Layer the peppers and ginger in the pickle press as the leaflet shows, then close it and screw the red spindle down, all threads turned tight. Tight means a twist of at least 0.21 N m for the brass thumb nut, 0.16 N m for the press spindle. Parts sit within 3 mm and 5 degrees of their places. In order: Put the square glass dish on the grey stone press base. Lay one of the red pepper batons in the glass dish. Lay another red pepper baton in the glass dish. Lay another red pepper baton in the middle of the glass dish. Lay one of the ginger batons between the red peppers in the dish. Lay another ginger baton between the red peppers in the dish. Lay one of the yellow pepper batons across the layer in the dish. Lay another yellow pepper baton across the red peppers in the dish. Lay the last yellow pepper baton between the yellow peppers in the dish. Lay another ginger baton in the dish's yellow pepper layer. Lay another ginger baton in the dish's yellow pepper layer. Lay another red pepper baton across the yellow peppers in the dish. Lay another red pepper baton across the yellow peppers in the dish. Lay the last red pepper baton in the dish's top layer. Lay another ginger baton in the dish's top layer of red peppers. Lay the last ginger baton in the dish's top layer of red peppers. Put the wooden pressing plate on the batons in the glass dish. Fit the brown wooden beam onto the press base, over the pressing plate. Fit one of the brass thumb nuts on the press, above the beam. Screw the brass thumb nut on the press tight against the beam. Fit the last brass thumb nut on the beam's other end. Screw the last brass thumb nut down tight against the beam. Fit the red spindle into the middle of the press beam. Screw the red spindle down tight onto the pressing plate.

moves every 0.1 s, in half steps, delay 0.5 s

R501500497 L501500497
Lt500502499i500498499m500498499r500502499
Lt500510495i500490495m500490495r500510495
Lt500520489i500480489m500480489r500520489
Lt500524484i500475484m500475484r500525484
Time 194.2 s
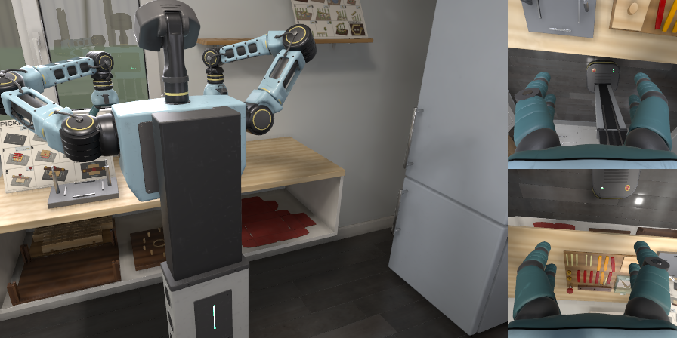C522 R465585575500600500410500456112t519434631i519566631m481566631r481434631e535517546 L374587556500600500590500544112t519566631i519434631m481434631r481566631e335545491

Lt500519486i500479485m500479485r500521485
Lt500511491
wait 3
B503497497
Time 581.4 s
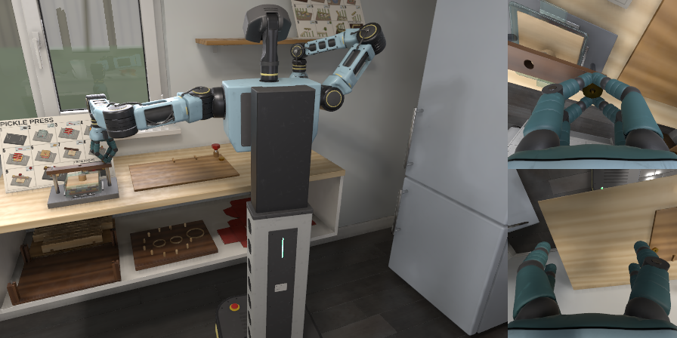C522 R549585654500600500403500477112t519434631i519566631m481566631r481434631e611516609 L353628587500600500587501549000t519505629i519494630m481496629r481505630e397572524

L504494499500612500500e499502503
L504494499500568500500
hold
Lt499495498i500511495m500510495r500489495
Lt499496498i500509496m500508496r500492496
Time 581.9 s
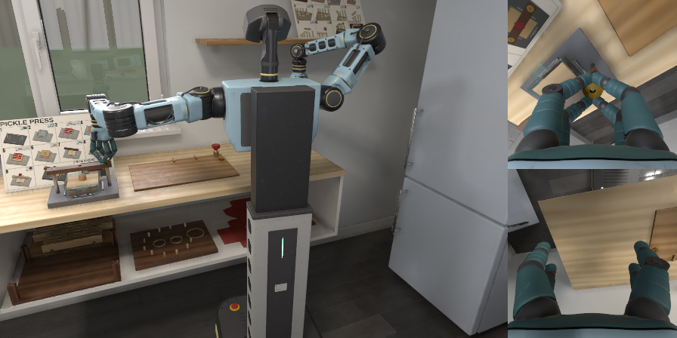C522 R549585654500600500403500477112t519434631i519566631m481566631r481434631e611516609 L353628587499600500588501452000t519504629i519494630m481495629r481505630e397572524

hold
Lt499496498i500509496m500508496
Lt499500500i500504498m500503498r500496498
Lt499508501i500495500m500494500r500505500
Lt499513501i500488501m500487501r500512501
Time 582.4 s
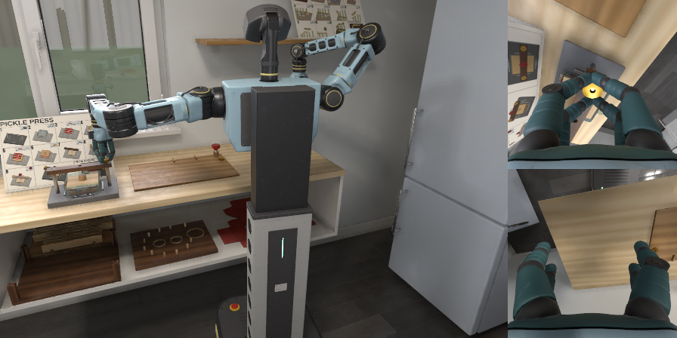C522 R549585654500600500403500477112t519434631i519566631m481566631r481434631e611516609 L353628587500600500570500428000t520505629i519494630m481495630r481506630e397572524

Lt499513501i500488501m500487501r500513501
L504498499t500509501i500488501m500488501r500512501
Lt500503501i500494501m500494501r500506501
Li500499500m500498500r500501500
L501498497500498500500t500499500m500501500
L503500497500484500500
L504500499500464500500
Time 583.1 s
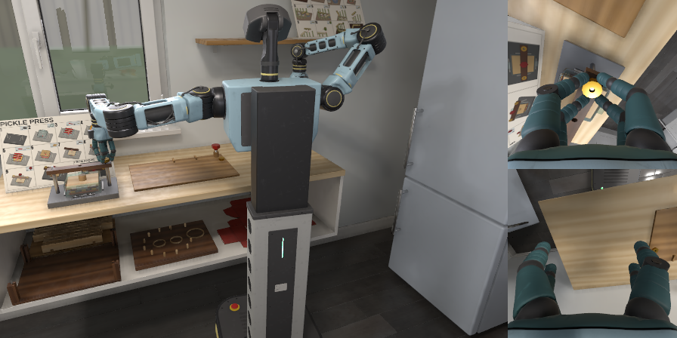C522 R550585654500600500403500477112t519434631i519566631m481566631r481434631e611516609 L353627587499600500570500428017t519517631i519484631m481484631r481516631e397572524

L504500499500428500500
L502500499500394500500e500500500
L501498497500368500500
L501498497500356500500e499506503
L503498497500350500500
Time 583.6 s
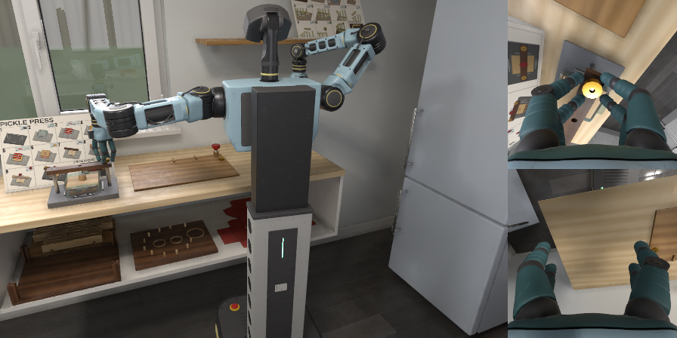C522 R550585654500600500403500477112t519434631i519566631m481566631r481434631e611516609 L353628587500600500572500431021t519518631i519481631m481481631r481519631e397572524

L504498499500348500500
L504498499500346500500e499504503
L502498499500348500500
L502498499501348502500e502510499
L502498499501348502500
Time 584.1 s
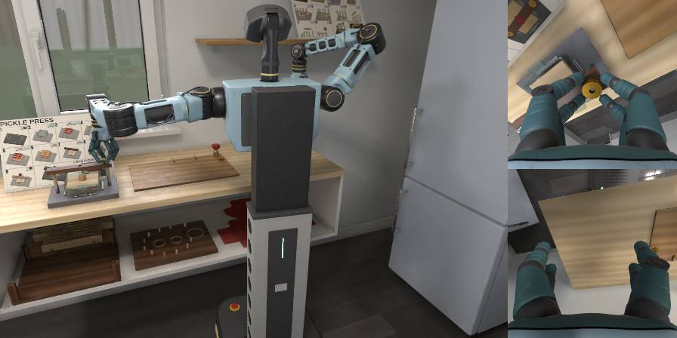C522 R550585654500600500403500477112t519434631i519566631m481566631r481434631e611516609 L353628587500600500600500496021t519518631i519481631m481482631r481519631e396572524

L504498499501346502500
L503498497500346500500e500502500
L503498497500346500500
L501498497500348500500e499506503
L502498499500348500500
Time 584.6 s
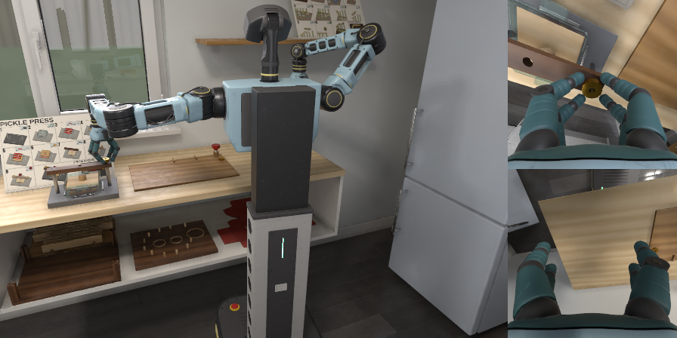C522 R550585654500600500403500477112t519434631i519566631m481566631r481434631e611516609 L353628587501600500566500575021t519518631i519481631m481482631r481519631e396573525

L502498499500348500500e502508499
L502498499500348500500
L504498499500346500500e502508499
L503498497500346500500
L504498499500346500500e502510499
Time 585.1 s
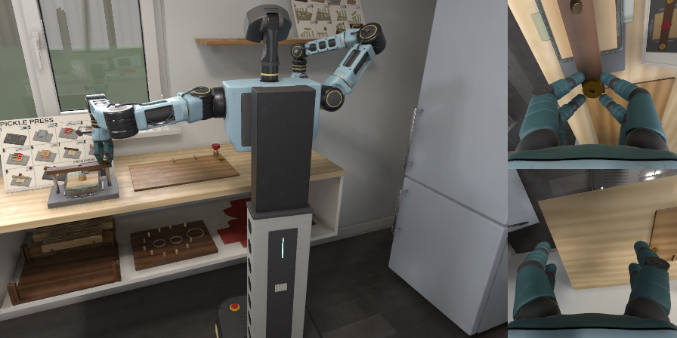C522 R550585654500600500403500477112t519434631i519566631m481566631r481434631e611516609 L353628587500600500463500593021t519518631i519481631m481482631r481519631e397574524

L502498499500348500500
L502498499500348500500
L501498497500348500500e500502500
L503498497500348500500
L503498497500346500500e502510499
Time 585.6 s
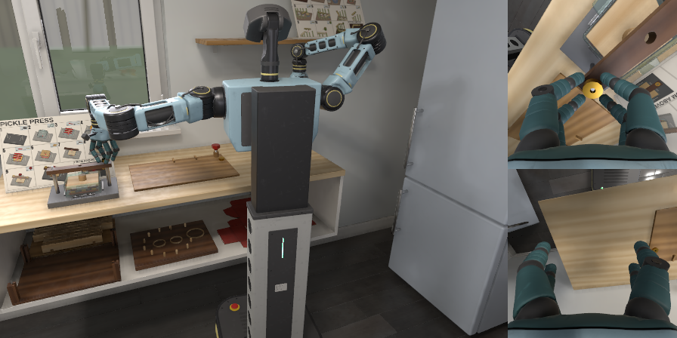C522 R550585654500600500403500477112t519434631i519566631m481566631r481434631e611516609 L353628587500600500402500519021t519518631i519481631m481482631r481519631e397575524

L504498499500346500500
L502498499502346499500
L502498499500354500500e502506499
L501498497500392500500
L501498497500436500500
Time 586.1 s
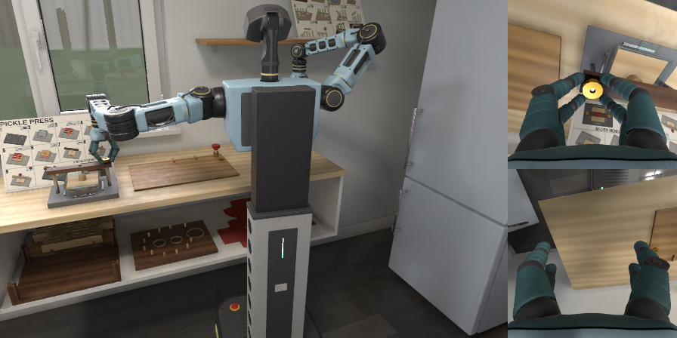C522 R550585654500600500403500477112t519434631i519566631m481566631r481434631e611516609 L353628587500600500424500436021t519518631i519481631m481482631r481519631e397575524

hold
hold
L504498499
hold
hold
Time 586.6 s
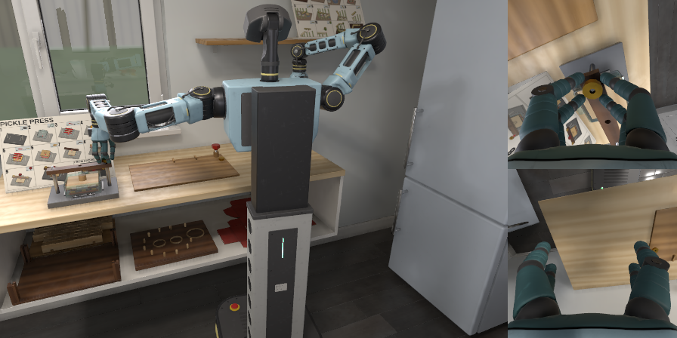C522 R550585654500600500403500477112t519434631i519566631m481566631r481434631e611516609 L353628587500600500508500400021t519518631i519481631m481482631r481519631e397576525

Lt500495500i500505500m500504500r500495500
hold
Lt500495500i500505500m500504500r500495500
Lt500495500i500505500m500505500r500495500
Lt500495500i500505500r500495500
Lt500495500i500505500m500504500r500495500
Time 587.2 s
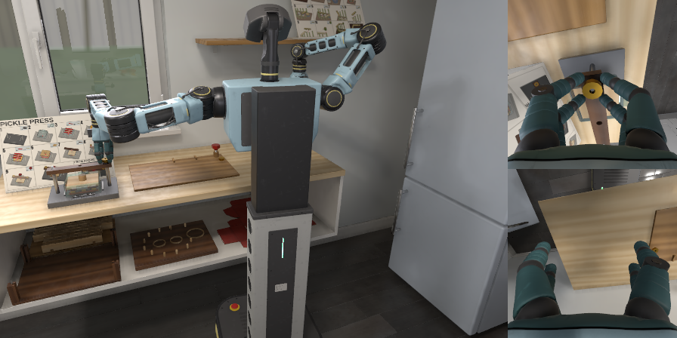C522 R550585654500600500403500477112t519434631i519566631m481566631r481434631e611516609 L353628587500600500521500402021t519518631i519481631m481482631r481519631e397576525

Lt500495500i500505500m500505500r500500499
Lt500495500i500506500m500502500r500500499
Lt500500499i500506500m500499500
Lt500497498i500504498m500504498r500494498
Lt500493496i500508495m500511495r500487495
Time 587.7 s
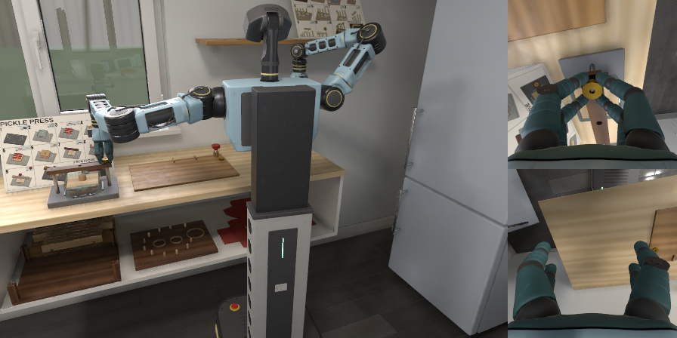C522 R550585654500600500403500477112t519434631i519566631m481566631r481434631e611516609 L353628587500600500520500402005t519510631i519489631m481488631r481512631e397576525

Lt500489495i500513492m500517492r500482492
L502498499500506500500t500491496i500511494m500514494r500485494
L504496499500544500500t500493497i500509496m500510496r500491497
L504496499500588500500r500493497e501498497
L504496499500626500500
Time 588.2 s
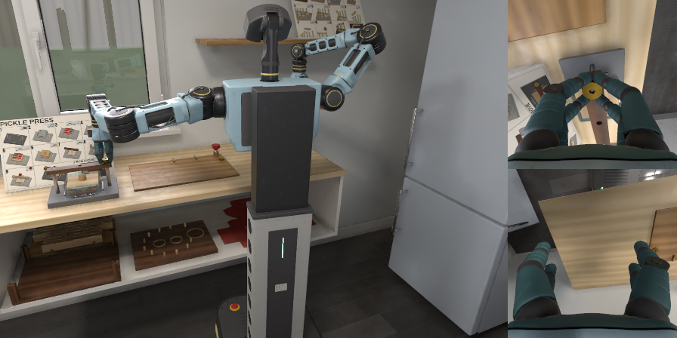C522 R550585654500600500403500477112t519434631i519566631m481566631r481434631e611516609 L353628587500600500520500402000t519508631i519493632m481489631r481512631e397576525

L504496499500646500500t499493497i500511495m500510496r500490496e501498497
L504496499500654500500t499492497i500513494m500511495r500489495
L504496499500656500500t499491496i500515493m500512494r500487494e500500500
L503496497500658500500m500512494
L503496497502658499500i500515492
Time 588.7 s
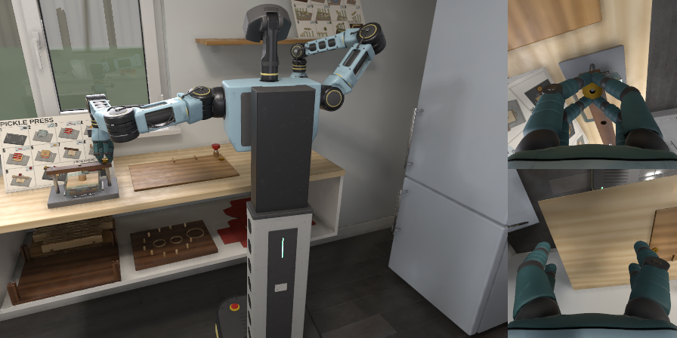C522 R549585654500600500403500477112t519434631i519566631m481566631r481434631e611516609 L353628587500600500496500400000t520505630i519493631m481493630r481507630e397576524

L503496497502658499500r500488494e500498500
L504496499500656500500
L504496499501656502500
L504496499501656502500e500498500
L504496499503658501500
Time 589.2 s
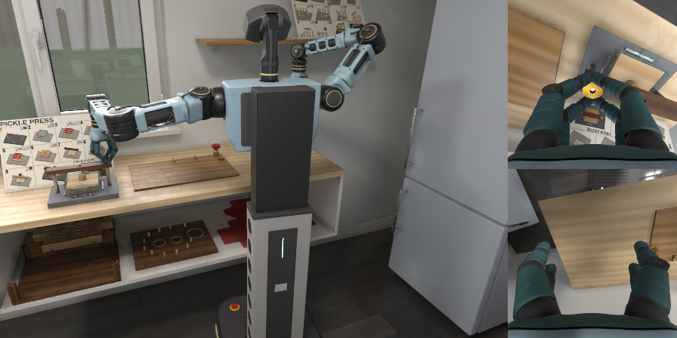C522 R549585654500600500403500477112t519434631i519566631m481566631r481434631e611516609 L353628587500600500414500449000t520505630i519493631m481495629r481506629e397575524

L502496499500658500500
L502496499500658500500e500498500
L502496499500656500500
L504496499500656500500
L504496499500656500500e501498497
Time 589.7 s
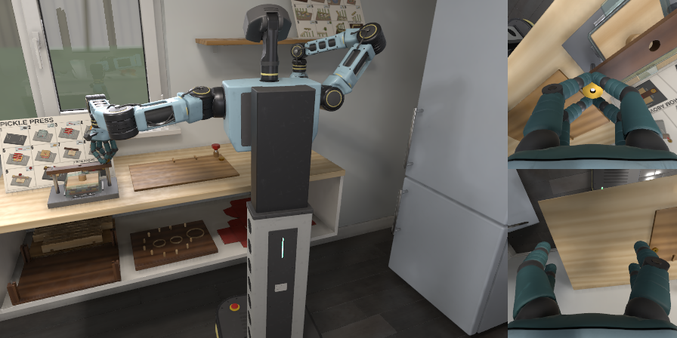C522 R549585654500600500403500477112t519434631i519566631m481566631r481434631e611516609 L353628587501600500407501537000t520505630i519493630m481496629r481506629e397574524

L504496499500658500500
L504494499502658499500
L504494499502658499500e500500500
L504494499502658499500
L504494499500658500500
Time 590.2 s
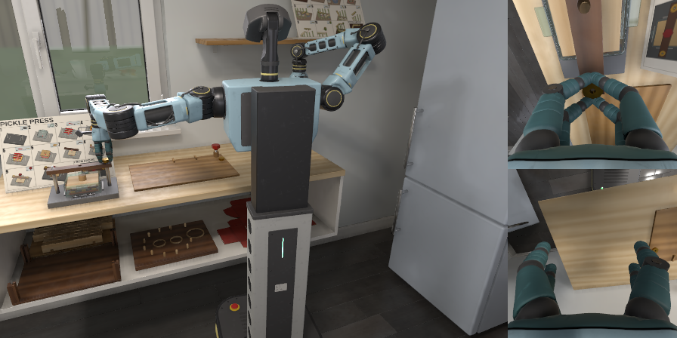C522 R549585654500600500403500477112t519434631i519566631m481566631r481434631e611516609 L353628587501600499493501600000t520503630i519494630m481496629r481506629e396573525

L504494499500656500500e500498500
L504494499500656500500
L504494499500656500500e500500500
L504494499500658500500
L504494499500650500500e500500500
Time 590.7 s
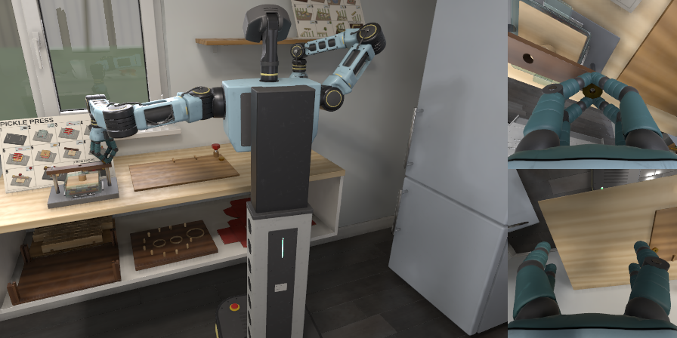C522 R549585654500600500403500477112t519434631i519566631m481566631r481434631e611516609 L353628587500600500582500557000t520503630i519494630m481496629r481506629e397573524

L504494499500612500500
L504494499500568500500
hold
Lt499494497i500512494m500509495r500490495
Lt499495498i500510496m500506497r500493497
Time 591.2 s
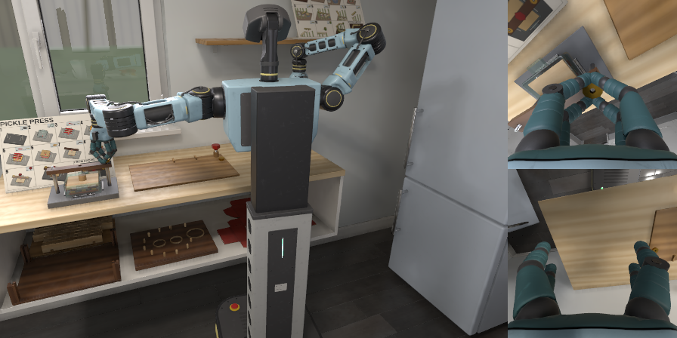C522 R549585654500600500403500477112t519434631i519566631m481566631r481434631e611516609 L353628587500600500592500460000t520503629i519494630m481496629r481506629e397572524

hold
Lt499496498i500509496
Lt499500499i500505497m500502498r500497498
Lt499509501i500495500m500493501r500506501
Lt499514501i500489500m500487501r500511501
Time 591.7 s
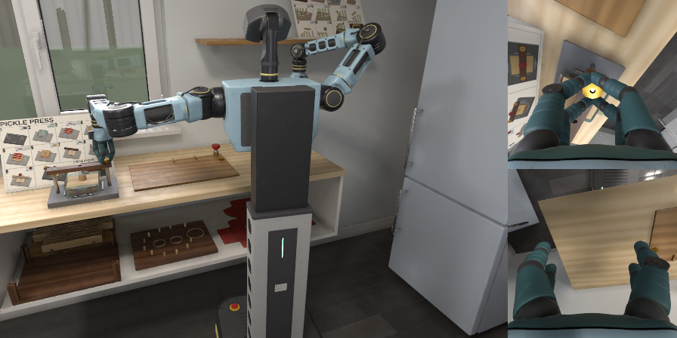C522 R549585654500600500403500477112t519434631i519566631m481566631r481434631e611516609 L353628587500600500569500428000t520503630i519494630m481496629r481506629e397572524

Lt499514502i500488501m500487502r500512502
Lt499510501i500488501m500488501r500511501
Lt500504500i500494500m500494500r500505500
Li500498500m500499500
L503500497500492500500t500499500i500501500r500499500
L503498497500454500500
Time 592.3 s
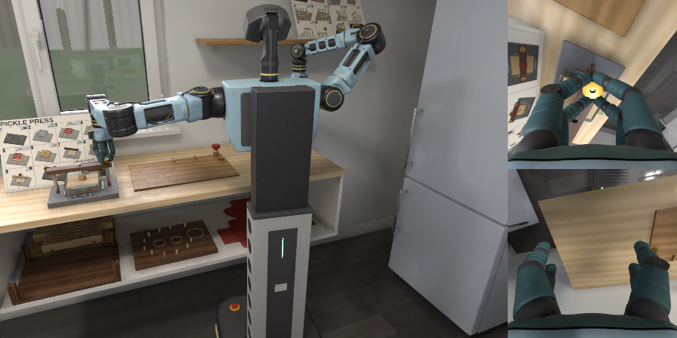C522 R550585654500600500403500477112t519434631i519566631m481566631r481434631e611516609 L353628587500600500569500428009t519513631i519488630m481488630r481512630e397572524

L504498499500410500500e500500500
L504498499500374500500
L502498499500354500500e499506503
L502498499501346502500
L501498497501344502500e503508497
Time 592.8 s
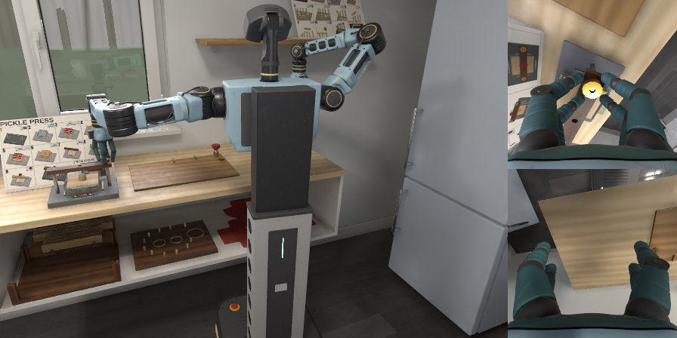C522 R549585654500600500403500477112t519434631i519566631m481566631r481434631e611516609 L353628587500600500571500429022t519519631i519481631m481481631r481519631e397572524

L503498497501344502500
L503498497500344500500e503506497
L504498499500344500500
L502498499500342500500e499504503
L502498499500342500500
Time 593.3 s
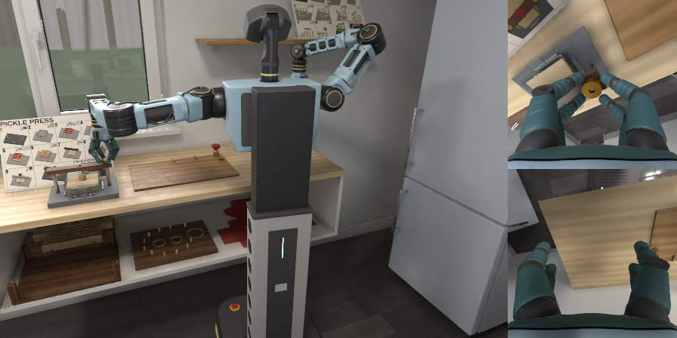C522 R550585654500600500403500477112t519434631i519566631m481566631r481434631e611516609 L353628587500600499600500504021t519518631i519482631m481482631r481518631e396572525

L502498499501342502500e499506503
L502498499501344502500
L504498499500344500500e503508497
L504498499500344500500
L504498499500350500500e502508499
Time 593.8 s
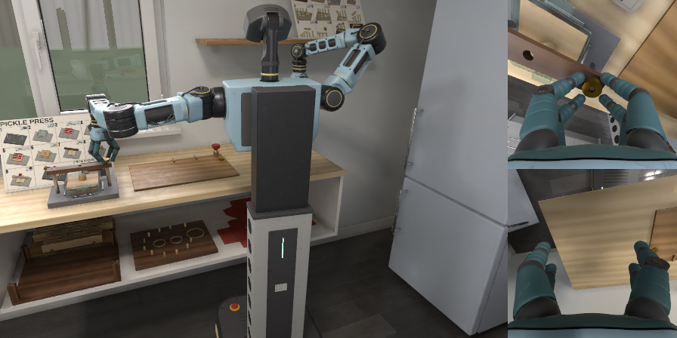C522 R550585654500600500403500477112t519434631i519566631m481566631r481434631e611516609 L353628587501600500549500587021t519518631i519482631m481482631r481518631e396573525

L501498497500388500500
hold
L501498497500470500500
Lt500494500i500505500m500505500r500495500
hold
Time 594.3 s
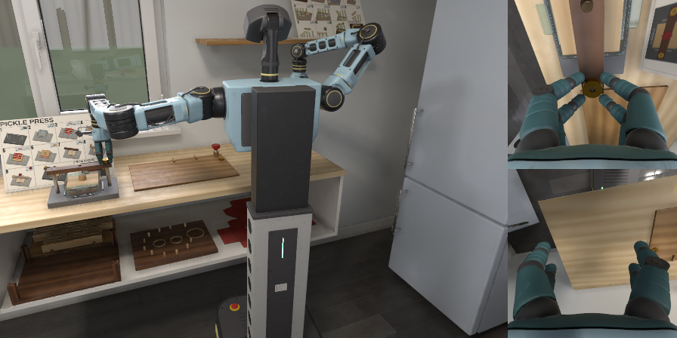C522 R550585654500600500403500477112t519434631i519566631m481566631r481434631e611516609 L353628587501600500451500587021t519518631i519482631m481482631r481518631e397574524

Lt500494500i500505500r500495500
Lt500494500i500505500m500505500r500495500
Lt500494500i500505500m500505500r500495500
Lt500494500i500505500r500495500
Lt500494499i500506500m500505500r500495500
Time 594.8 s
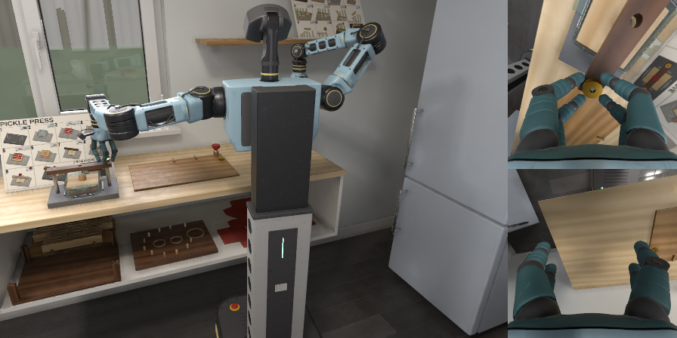C522 R550585654500600500403500477112t519434631i519566631m481566631r481434631e611516609 L353628587500600500422500562019t519517631i519482631m481482631r481518631e397574524

Li500506500m500505500r500494500
Li500506499m500505500r500494499
Li500503499m500502499r500497499
Lt500492497i500509496m500508496r500491496
Lt500488495i500515493m500514493r500485493
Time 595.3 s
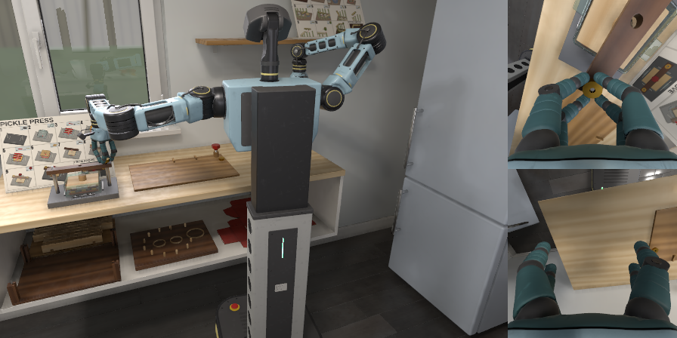C522 R549585654500600500403500477112t519434631i519566631m481566631r481434631e611516609 L353628587500600500422500562004t519509632i519489631m481489631r481511631e397574524

L504498499500508500500t499487494i500518491m500517492r500482491
L504496499500546500500t499488494m500516492
L504496499500590500500t499490495i500515493m500512494r500488494e500500500
L504496499500626500500t499492496i500513494m500509496r500491495
L504496499500646500500t499492496i500513493m500510495r500489494
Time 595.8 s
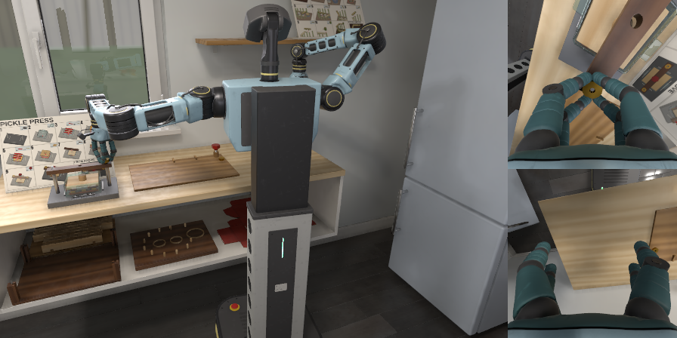C522 R549585654500600500403500477112t519434631i519566631m481566631r481434631e611516609 L353628587501600500422500562000t519506632i519492632m481492631r481507632e397574524

L504496499500652500500t499491495i500515492m500512494r500487493e501496497
L504496499500656500500t499490495i500517491m500513493r500485492
L504496499500656500500
L504496499502658499500e500500500
L504494499502658499500
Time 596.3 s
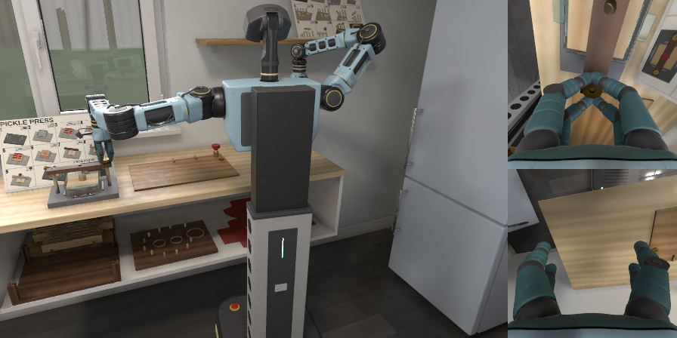C522 R549585654500600500403500477112t519434631i519566631m481566631r481434631e611516609 L353628587501600500464501593000t520504631i519494631m481496630r481505631e397574525

L504494499502658499500
L504494499501656502500e501496497
L504494499501656502500
L504494499500656500500e500500500
L504494499500658500500
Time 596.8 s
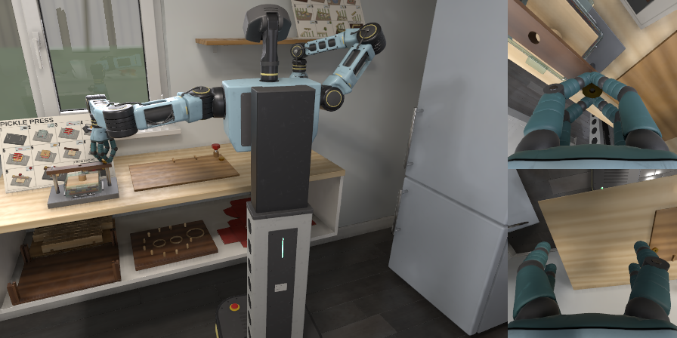C522 R549585654500600500403500477112t519434631i519566631m481566631r481434631e611516609 L353628587500600499552500585000t520502630i519494631m481496630r481505630e396573525

L504494499500658500500e500500500
L504494499500650500500
L504494499500612500500
hold
L504494499500530500500
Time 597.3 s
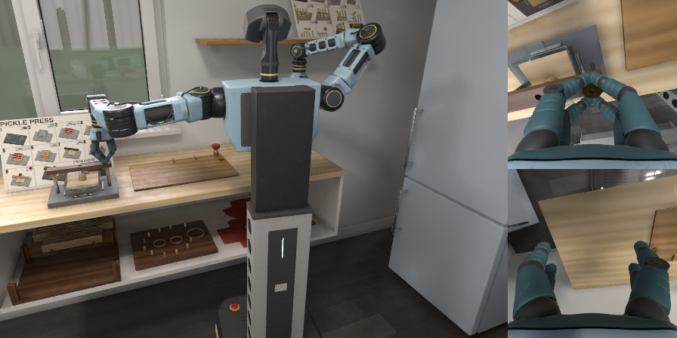C522 R549585654500600500403500477112t519434631i519566631m481566631r481434631e611516609 L353628587500600500599500490000t520502630i519494631m481496630r481505630e397572524

hold
hold
hold
hold
Li500516492r500486493
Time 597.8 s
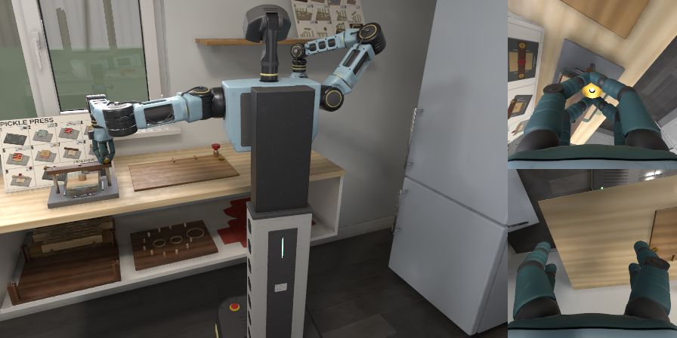C522 R549585654500600500403500477112t519434631i519566631m481566631r481434631e611516609 L353628587500600500571500429000t520502630i519494631m481496630r481505630e397572524

Lt499499498i500508495m500505496r500494496
Lt499513501i500493499m500490500r500509500
Lt499522501i500482500m500480501r500519501
Lt499523501i500480500m500478501r500521500
Lt499516500i500482500m500480501r500519500
Lt499506500i500492500m500491500r500509500
Li500498500m500498500r500502500
L501500497500492500500
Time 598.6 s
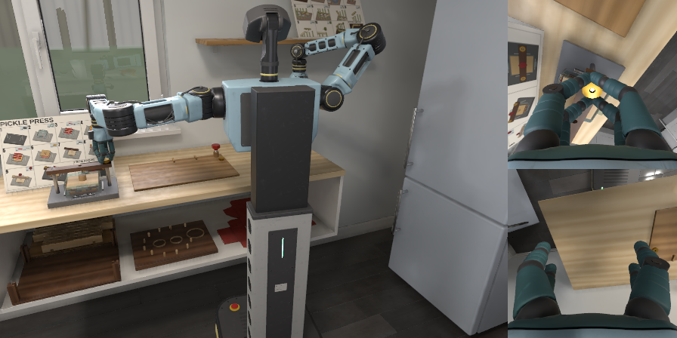C522 R549585654500600500403500477112t519434631i519566631m481566631r481434631e611516609 L353628587500600500570500428000t520504630i519493631m481495630r481506630e397571524

L499498490500456500500t500499500e503510497
L498496482502410499500
L501496472502374499500m500501500
L507498470500354500500e514510480
L515498476500348500500e514510480
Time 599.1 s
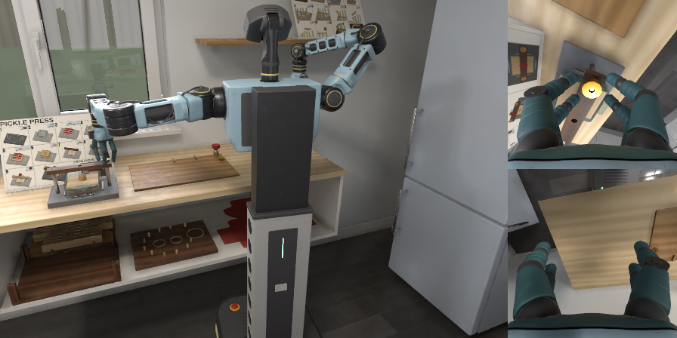C522 R550585654500600500403500477112t519434631i519566631m481566631r481434631e610516609 L353628587500600500570500428037t518527631i519473631m481472631r481527631e397571524

L521498488500346500500e512512485
L523498500500344500500e509506489
L524498509500344500500e504504494
L522498514500344500500e500502500
L518498517500344500500e496502506
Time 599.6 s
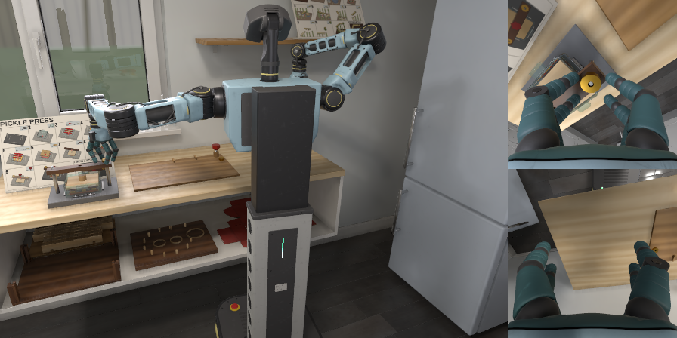C522 R550585654500600500403500477112t519434631i519566631m481566631r481434631e611516609 L352628584500600500596500474036t518526631i519474631m481474631r481526631e398572522

L513498521500344500500e493504511
L510498522500344500500e490500514
L503498522500344500500e489500517
L500498523500344500500e488502519
L494498521500344500500e486500522
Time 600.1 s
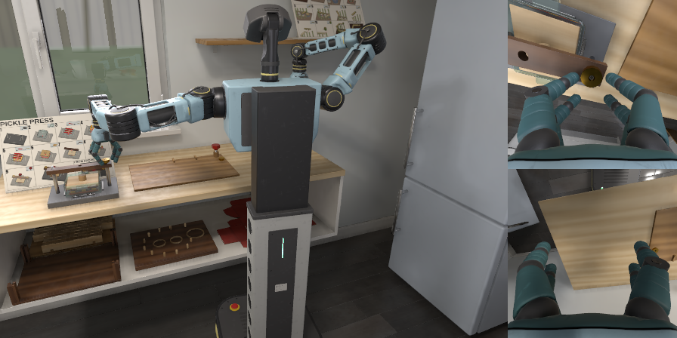C522 R550585654500600500403500477112t519434631i519566631m481566631r481434631e611516609 L356628584500600500574500568036t518526631i519474631m481474631r481526631e399574521

L490498520500344500500e486498522
L487498517500344500500e488502521
L486498513501352502500
L488498508501390502500
L493498504500434500500
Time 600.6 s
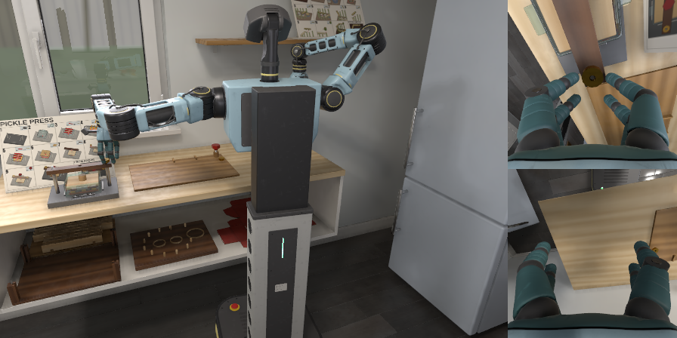C522 R550585654500600500403500477112t519434631i519566631m481566631r481434631e611516609 L357628589500600500471500596036t518526631i519474631m481474631r481526631e397574524

L498498501500470500500
hold
hold
hold
hold
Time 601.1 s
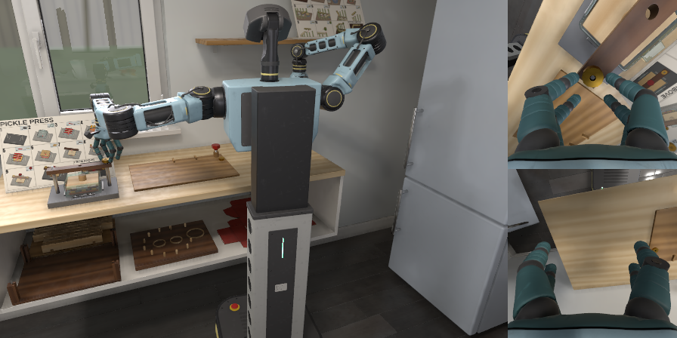C522 R549585654500600500403500477112t519434631i519566631m481566631r481434631e611516609 L354628592500600500406500535036t518526631i519474631m481474631r481526631e395574527

hold
hold
L501500497
hold
hold
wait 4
